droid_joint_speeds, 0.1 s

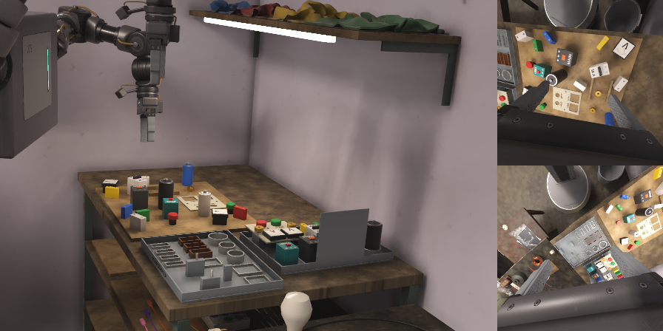R joints 151 -9 -117 102 -36 51 -148, 382 61 450, 0 0 -100, 0 100 0, 110. L joints 38 98 -46 118 -72 13 130, 314 529 202, 6 -23 -97, -26 94 -24, 110. Torso joints 838. Camera 514 -1391 628, 6 97 -25, 100 -4 7

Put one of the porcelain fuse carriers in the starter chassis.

[0.02, 0.00, 0.00, -0.02, 0.00, 0.03, -0.01, 0.00, 0.30, -0.36, -0.47, 0.00, 0.08, -0.21, 0.06, 0.00, -0.010]
